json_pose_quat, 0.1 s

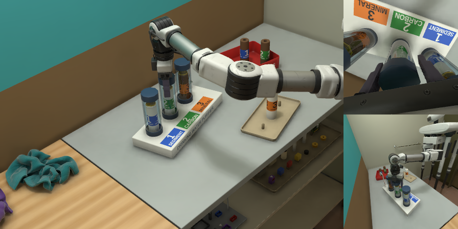R 818 247 1010, 1 0 -100, -70 71 0, 70. Base. Camera -278 1194 1949, 61 -53 -59, -70 -71 -8
{"arm": {"position": [0.818, 0.247, 1.010], "rotation": [0.004, -0.378, 0.926, 0.000], "gripper": 0.070}, "base": [0.000, 0.000, 0.000]}

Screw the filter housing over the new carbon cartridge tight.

{"arm": {"rotation": [0.004, -0.375, 0.927, 0.000], "gripper": 0.030}}
